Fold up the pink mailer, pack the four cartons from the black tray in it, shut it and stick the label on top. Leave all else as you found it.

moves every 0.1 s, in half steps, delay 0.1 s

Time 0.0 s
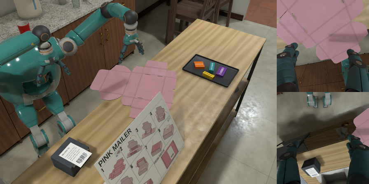C544 R400700485500600500576500565126t500425646i512574647m488574647e342658440 L490713549500600501424500435126t500575645i512426647m488426647e454674611

hold
R500496500e506506496 L500494500
R499482502e518514491 L499482502e499486502
R499466502498500499500e525510490 L499466502498500499500e501474503
R499456502e522498495 L500454500e505470503
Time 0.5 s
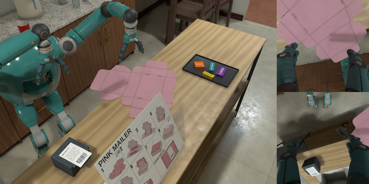C544 R400697485500600500576500565126t500425646i512574647m488574647e344660439 L490710549500600501424500435126t500575645i512426647m488426647e454673611

R499446502e520488501 L500446500e511474496
R500448500e513482504 L499448502500500500500e511476496
R500456500e509478504 L499456502e504468500
R499458502498500499500e504474504 L499458502e492450503
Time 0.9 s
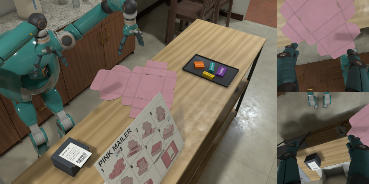C544 R400685485501600499576500565126t500425646i512574647m488574647e348658439 L490698549501600500424500435126t500575645i512426647m488426647e456667611

R499458502e504472506 L499458502e483432503
R500458500e501472507 L500458500e477420502
R498458499e500472509 L501458498e471414499
R501468498e501480507 L501466498e473418496
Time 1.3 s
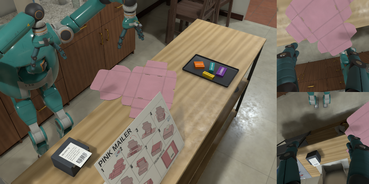C544 R400675485501600498576500565126t500425646i512574647m488574647e349651440 L490688550501600500424500435126t500575645i512426647m488426647e452653611

R502484496502500501500e498488504 L503482499e479428494
R504500497504500502500 L504500497502500501500e490460493
R504506497
hold
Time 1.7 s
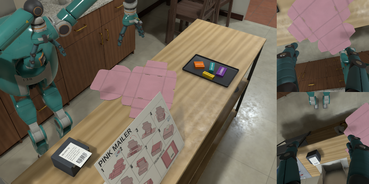C544 R400673485500600500576500565126t500425646i512574647m488574647e348648441 L490686549500600501424501435126t500575645i512426647m488426647e448637610

hold
hold
hold
hold
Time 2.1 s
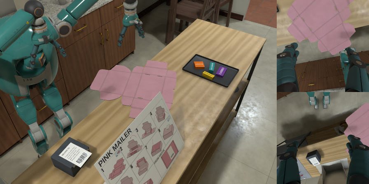C544 R400673485500600500576500565126t500425646i512574647m488574647e349649441 L490685549500600501424501435126t500575645i512426647m488426647e448638609

hold
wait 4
B500502501
B500505502
L502500501 B500508503
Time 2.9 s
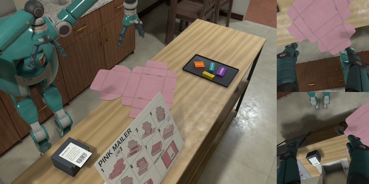C544 R400673485501600500576499565126t500425646i512574647m488574647e349649441 L490685550500600501424501435126t500575645i512426647m488426647e448638610

B501512505
B501515506
B501518507
B501521508
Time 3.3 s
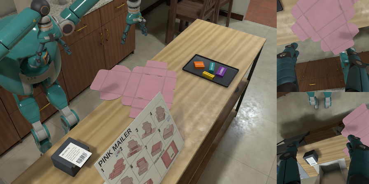C544 R406673489501600500575500566126t500425646i512574647m488574647e354649445 L495685555500600501425501434126t500575645i512426647m488426647e451638614

B501524510
B501526511
B501529512
B501531512
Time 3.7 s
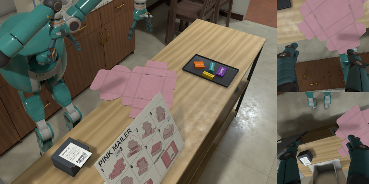C544 R415673497501600500573500568126t500425646i512574647m488574647e365649452 L502685566500600501427501432126t500575645i512426647m488426647e457638624

B502533513
B502535514
B501536514
B501536515
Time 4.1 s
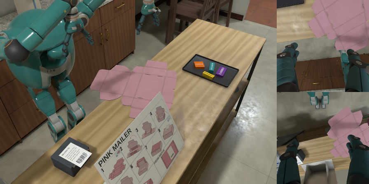C544 R431673511500600500570500571126t500425646i512574647m488574647e381648462 L514685584500600501430501429126t500575645i512426647m488426647e466638638

B501537515
B502538515
B502538515
B502538516
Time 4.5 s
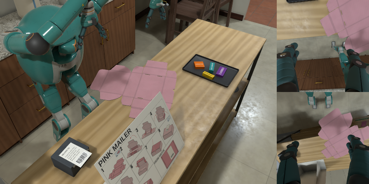C544 R443673524501600500567500574126t500425646i512574647m488574647e398648475 L524685600500600501433501426126t500575645i512426647m488426647e475638654

B501538516
B501537515
B501536514
B501534514
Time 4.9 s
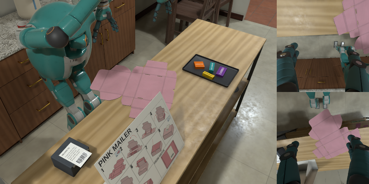C544 R458673540500600500563500577126t500425646i512574647m488574647e415648488 L535685620500600501436501423126t500575645i512426647m488426647e483638671

B502532513
B502531512
B501529511
B501526511
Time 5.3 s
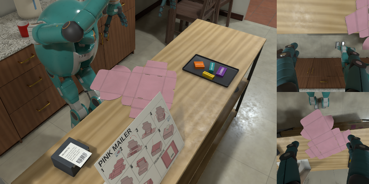C544 R471673556500600500560500580126t500425646i512574647m488574647e429648501 L544685639500600501440501420126t500575645i512426647m488426647e489638687

B501523510
B501521508
B501518507
B501514506
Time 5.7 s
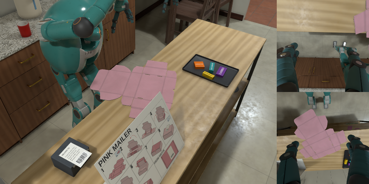C544 R479673566500600500558500582126t500425646i512574647m488574647e438648510 L550685651500600501442501418126t500575645i512426647m488426647e493638698

B500511505
B500508503
B500505502
hold
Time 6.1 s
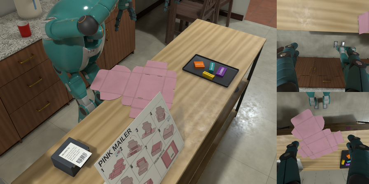C544 R482673571500600500556500583126t500425646i512574647m488574647e443648515 L552685657500600501443501418126t500575645i512426647m488426647e495638703

hold
hold
hold
hold
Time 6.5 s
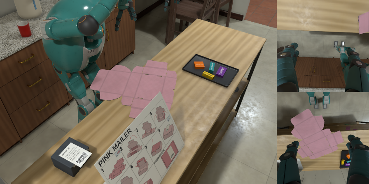C544 R482673571500600500556500583126t500425646i512574647m488574647e444648515 L552685657500600501443501418126t500575645i512426647m488426647e495638704

hold
hold
L503504504498498499500
L507510508499494497500
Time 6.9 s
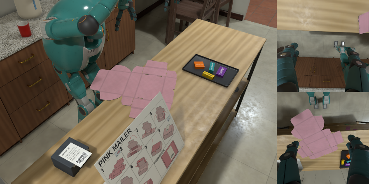C544 R482673571500600500556500583126t500425646i512574647m488574647e444648515 L552685657500600501444501417126t500575645i512426647m488426647e495638704

L513516511498492495500
L518524513496490494500e501518516
L522532513495488493500e502522519
L523538512496486491500e505530521
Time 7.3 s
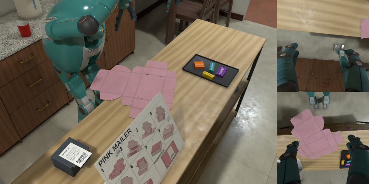C544 R482673571500600500556500583126t500425646i512574647m488574647e444649515 L555690660504600499449501414126t500575645i512426647m488426647e496641707

L526544506494486490500e507536521
L528552498492486489500e513544520
L529556487490486488500e516548517
L529560472490488488500e522552513
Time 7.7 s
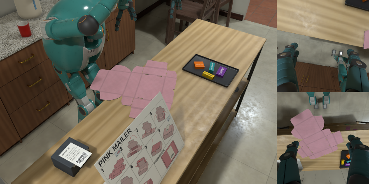C544 R482673571500600500556500583126t500425646i512574647m488574647e444649515 L561700660512599494459499409126t500575645i512426647m488426647e497649711

L529562456488492487500e528554503
L523564440487496489500e531554495
L518558419486500488500e533550487
L512554403484502487500e535546479
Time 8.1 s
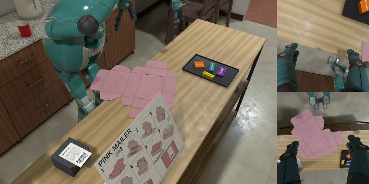C544 R482673571501600500556500583126t500425646i512574647m488574647e444648515 L567714649521597486464494407126t500575645i512426647m488426647e503662712

L503546390485506486500e537542471
L495534379483510485500e541536462
L485526369482512487500e540532455
L475514367482514487500e539524448
